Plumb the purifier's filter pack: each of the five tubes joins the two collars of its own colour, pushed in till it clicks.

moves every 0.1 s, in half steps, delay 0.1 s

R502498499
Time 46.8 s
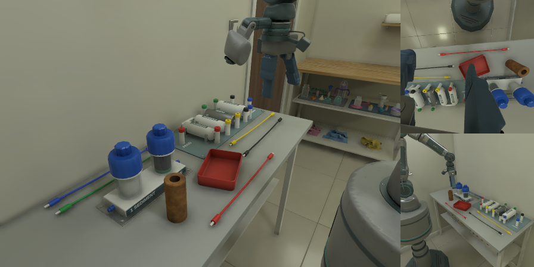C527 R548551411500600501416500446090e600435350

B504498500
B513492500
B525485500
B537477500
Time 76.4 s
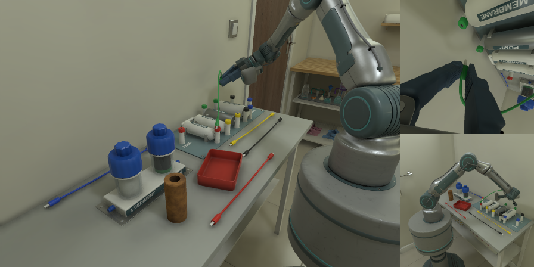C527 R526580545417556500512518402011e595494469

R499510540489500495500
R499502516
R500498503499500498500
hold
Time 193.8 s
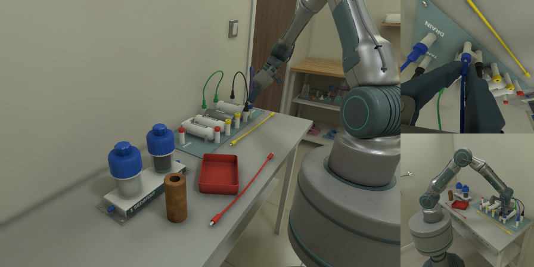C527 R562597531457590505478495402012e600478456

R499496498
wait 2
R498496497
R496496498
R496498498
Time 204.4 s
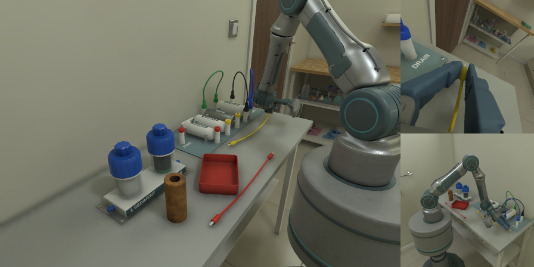C527 R593606539539553575590494457011e582481454

R456396460483498527500
R452402461482498530500
R452408463483502534500
R451416466484506536500
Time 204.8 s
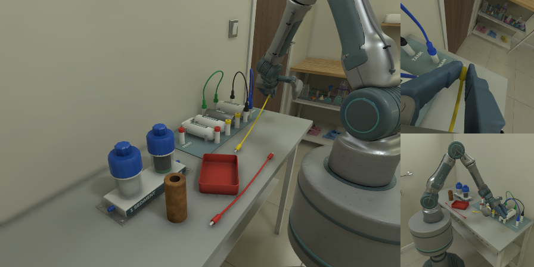C527 R585586531526567569591507459011e591464433

R451426469485508538500
R451436473485510538500
R454444477485514538500
R452448478484516536500
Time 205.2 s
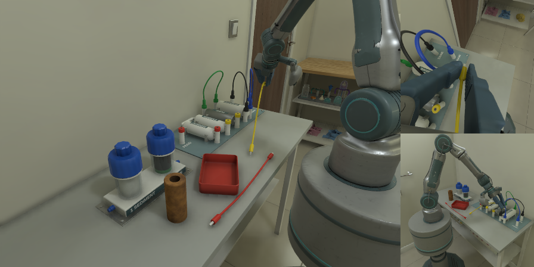C527 R576572525512579560584525451011e596458420

R453452475483518534500
R450458472484520533500
R449464470483522532500
R448474468482522530500
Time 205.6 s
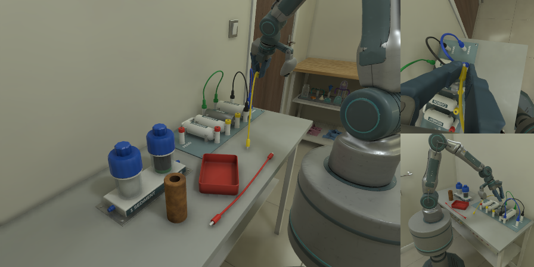C527 R566563520500586551569537438011e598456414

R448486466482524530500
R448500461481524528500
R450518457483526527500
R454532457483526527500
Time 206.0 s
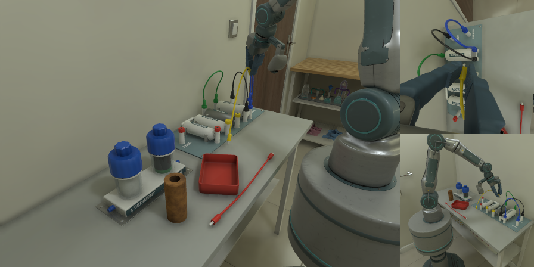C527 R555561513490591541549540423011e598456413

R459548456483526527500
R463554458483526527500
R470558465484528526500
R479556474487530527500
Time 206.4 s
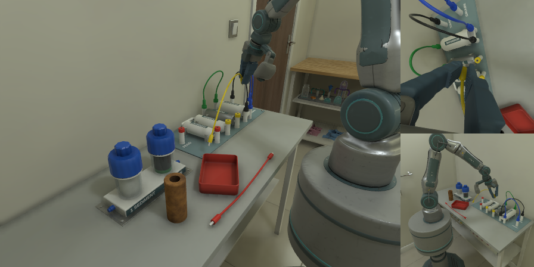C527 R547571505480592533526537411011e595457416

R488546487490528524500
R498536494492526523500
R503520500494520516500
R505510504498516511500
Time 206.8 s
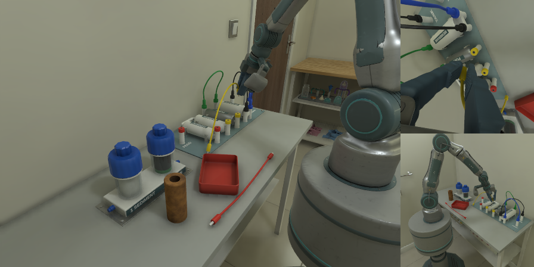C527 R545581503472591531502533406011e594458420

hold
hold
hold
hold
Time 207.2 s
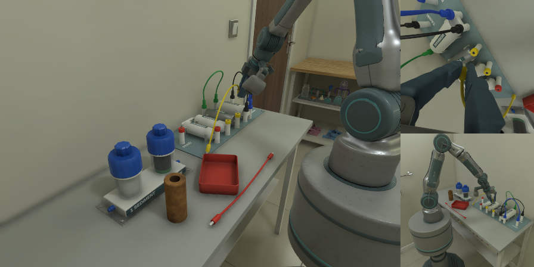C527 R545582503470590532496533406011e594458421

hold
hold
R502504499493500505500
R502510499487500509500
R503518500476500515500
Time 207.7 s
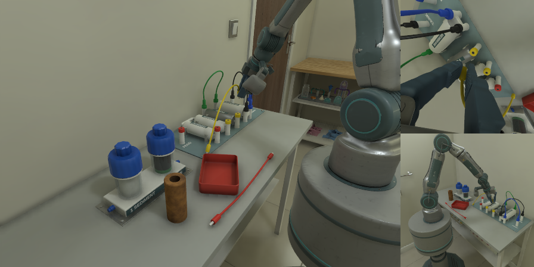C527 R545583503468590528496528404011e594459423

R501522502470500517500
R502526503465500520500
R501528504466500522500
R502532503473500517500
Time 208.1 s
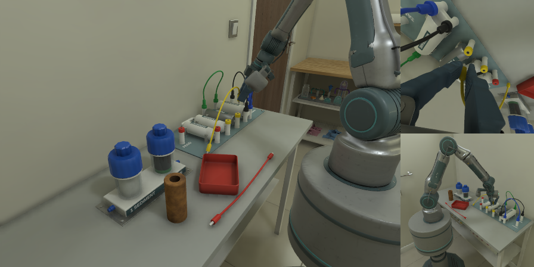C527 R546589504457590508494505400011e595464435

R503536500479500512500
R503534500489500508500
R502528499
R502514499
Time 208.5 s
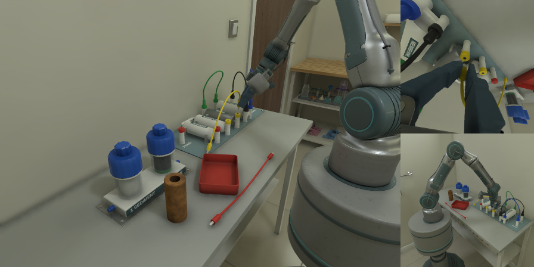C527 R546596505451587499494495400011e595470444

R500504497
hold
hold
hold
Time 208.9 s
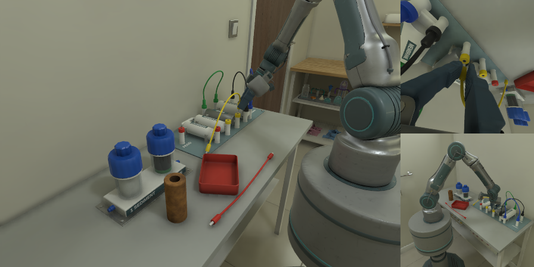C527 R546597505451587499494495400011e595470444

hold
R497502500499500498500
R497506500499502496500
R497508500
